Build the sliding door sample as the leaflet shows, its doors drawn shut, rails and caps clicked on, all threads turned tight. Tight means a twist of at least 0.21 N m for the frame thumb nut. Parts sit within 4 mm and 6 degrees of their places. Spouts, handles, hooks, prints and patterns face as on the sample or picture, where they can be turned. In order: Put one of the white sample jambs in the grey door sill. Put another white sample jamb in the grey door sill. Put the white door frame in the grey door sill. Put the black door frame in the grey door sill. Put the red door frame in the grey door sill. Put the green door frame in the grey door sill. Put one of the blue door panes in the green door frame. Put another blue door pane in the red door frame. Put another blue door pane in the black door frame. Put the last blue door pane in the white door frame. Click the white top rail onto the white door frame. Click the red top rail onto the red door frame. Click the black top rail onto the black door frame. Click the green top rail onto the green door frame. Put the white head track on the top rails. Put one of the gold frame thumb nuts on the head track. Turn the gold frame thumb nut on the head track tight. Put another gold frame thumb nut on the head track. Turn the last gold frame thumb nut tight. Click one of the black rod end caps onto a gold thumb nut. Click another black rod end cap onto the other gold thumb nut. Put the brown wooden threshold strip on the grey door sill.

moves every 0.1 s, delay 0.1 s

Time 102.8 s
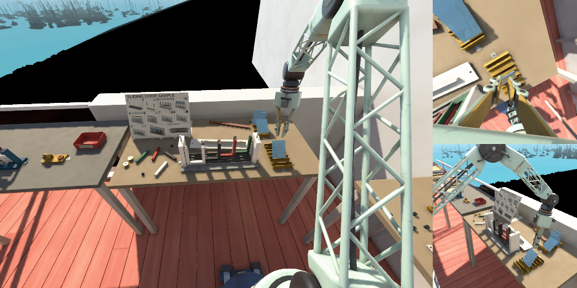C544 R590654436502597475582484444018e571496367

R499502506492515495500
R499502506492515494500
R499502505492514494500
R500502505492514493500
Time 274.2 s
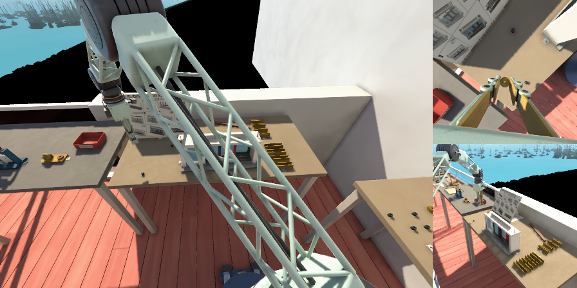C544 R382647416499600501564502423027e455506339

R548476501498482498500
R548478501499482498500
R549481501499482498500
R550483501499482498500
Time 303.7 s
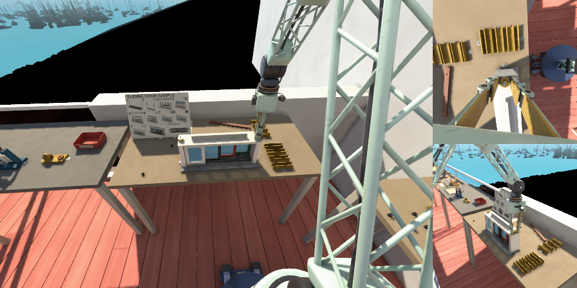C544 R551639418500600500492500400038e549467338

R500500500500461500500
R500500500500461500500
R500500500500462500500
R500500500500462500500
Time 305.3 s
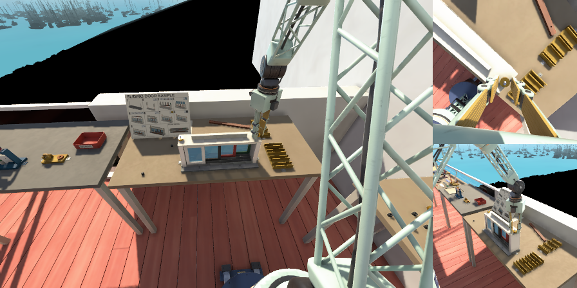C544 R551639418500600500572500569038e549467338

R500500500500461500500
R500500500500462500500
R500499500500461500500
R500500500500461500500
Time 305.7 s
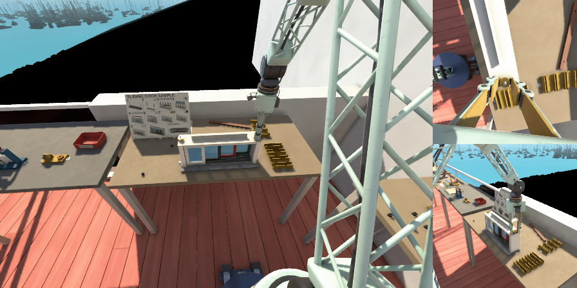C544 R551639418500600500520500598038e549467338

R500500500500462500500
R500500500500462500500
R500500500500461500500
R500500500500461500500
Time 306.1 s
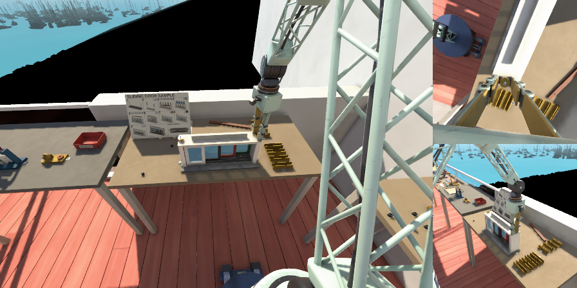C544 R551639418500600500461500592038e549467338

R500500500500461500500
R500500500500461500500
R500500500500462500500
R500500500500465500500
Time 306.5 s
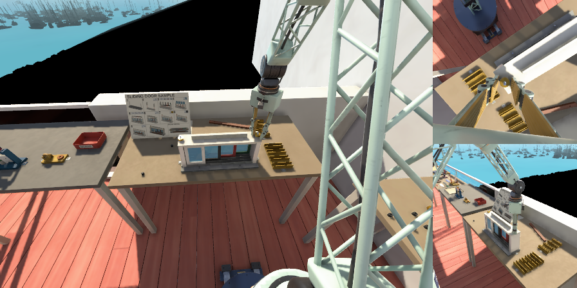C544 R551639418500600500415500553038e549467338

R500500500500478500500
hold
hold
R500500500500500500462
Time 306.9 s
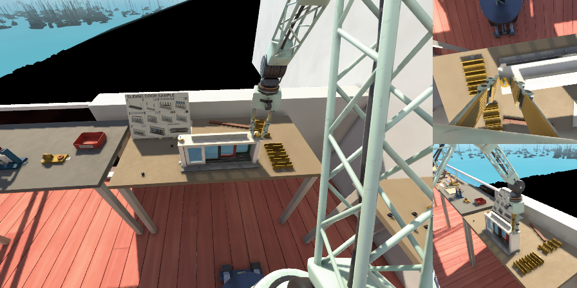C544 R551639418500600500402500521038e549467338

hold
hold
hold
hold
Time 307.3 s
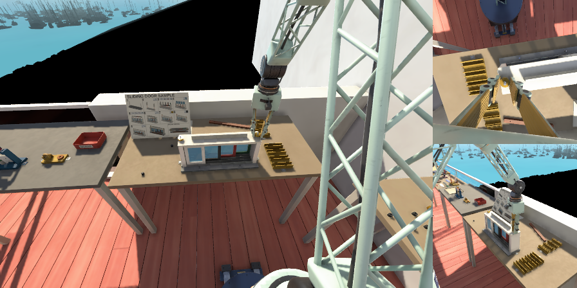C544 R551639418500600500402500521029e549467338

hold
R500500500500503500500
R500500500500517500500
R500500500500532500500
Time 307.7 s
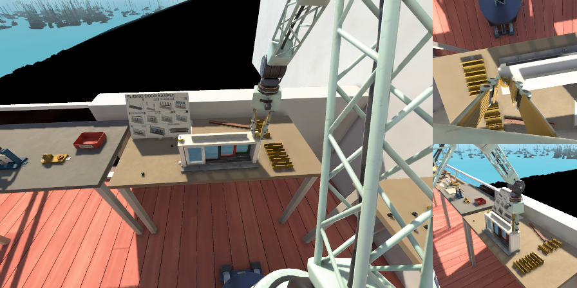C544 R551639418500600500404500527028e549467338

R500500500500538500500
R500500500500539500500
R500500500500539500500
R500500500500539500500
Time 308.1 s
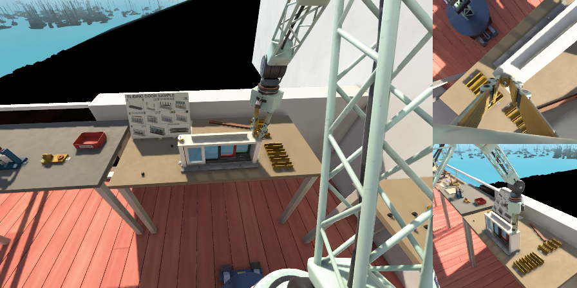C544 R551639418500600500434500575028e549467338

R500500500500539500500
R500500500500538500500
R500500500500538500500
R500500500500539500500
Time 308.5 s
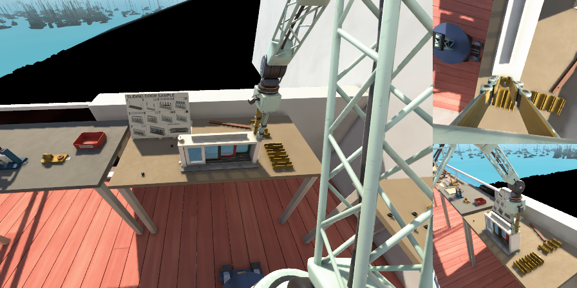C544 R551639418500600500488500599028e549467338

R500500500500539500500
R500500500500538500500
R500500500500539500500
R500500500500539500500
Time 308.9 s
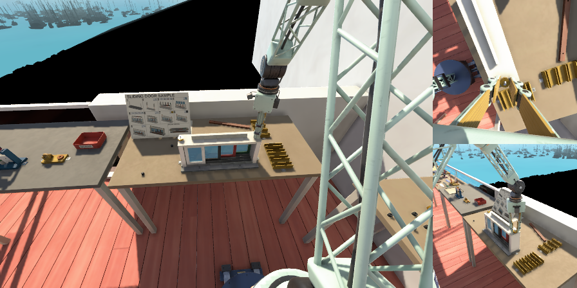C544 R551639418500600500547500588028e549467338

R500500500500539500500
R500500500500539500500
R500500500500538500500
R500500500500538500500
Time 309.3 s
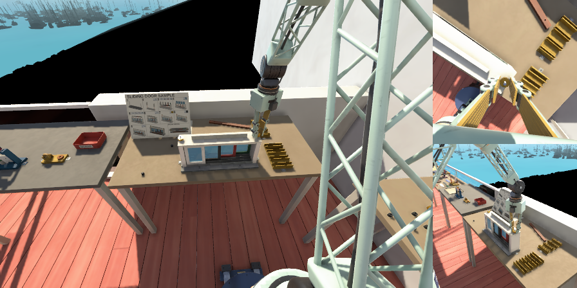C544 R551639418500600500589500546028e549467338

R500500500500539500500
R500500500500539500500
R500500500500539500500
R500500500500539500500
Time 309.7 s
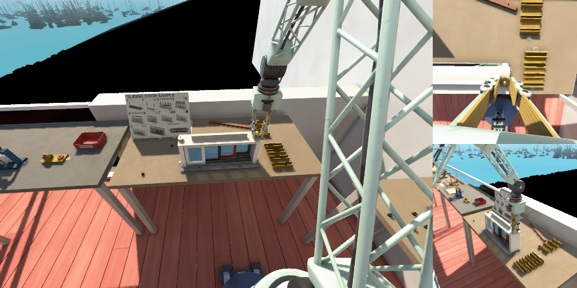C544 R551639418500600500599500487028e549467338

R500500500500539500500
R500500500500538500500
R500500500500538500500
R500500500500539500500
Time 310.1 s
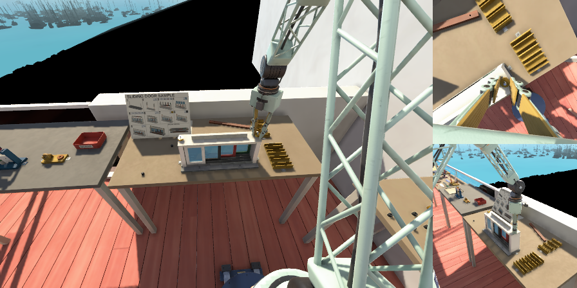C544 R551639418500600500575500433028e549467338

R500500500500539500500
R500500500500539500500
R500500500500539500500
R500500500500539500500
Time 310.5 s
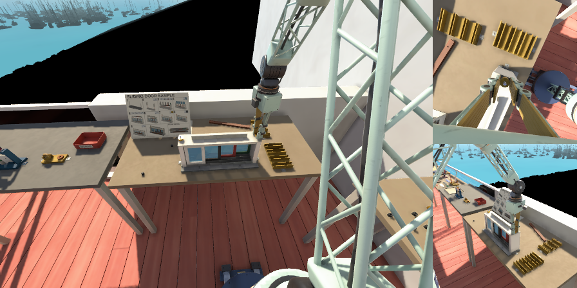C544 R551639418500600500523500403028e549467338

R500500500500538500500
R500500500500538500500
R500500500500539500500
R500500500500539500500
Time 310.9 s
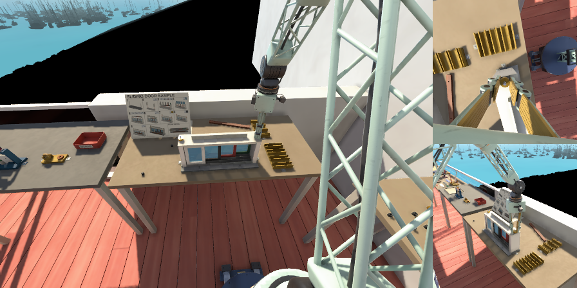C544 R551639418500600500464500407028e549467338

R500500500500539500500
R500500500500539500500
R500500500500538500500
R500500500500539500500
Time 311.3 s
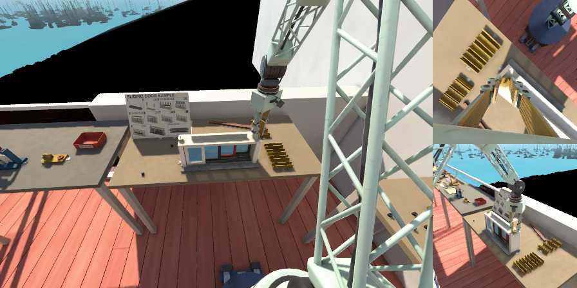C544 R551639418500600500417500444028e549467338

R500500500500536500500
R500500500500522500500
hold
hold
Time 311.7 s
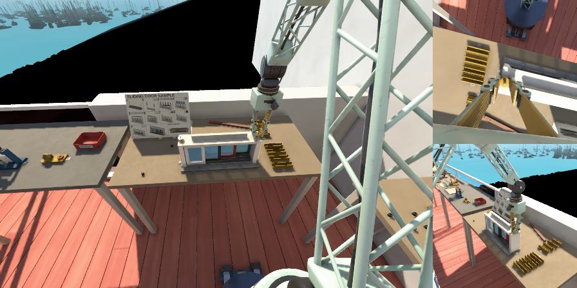C544 R551639418500600500402500483028e549467338

hold
R500500500500500500510
hold
hold
hold
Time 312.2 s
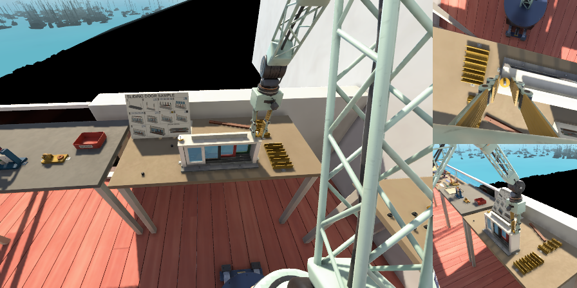C544 R551639418500600500402500483039e549467338

R500500500500491500500
R500500500500475500500
R500500500500464500500
R500500500500461500500
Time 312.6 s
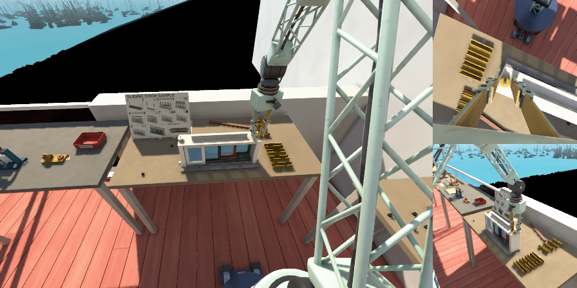C544 R551639418500600500409500458038e549467338

R500500500500461500500
R500500500500461500500
R500500500500461500500
R500500500500462500500
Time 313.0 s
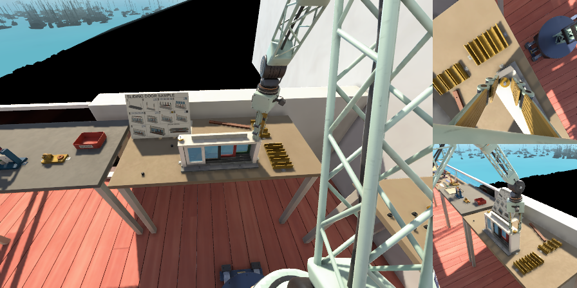C544 R551639418500600500449500414038e549467338

R500500500500462500500
R500500500500461500500
R500500500500461500500
R500500500500462500500
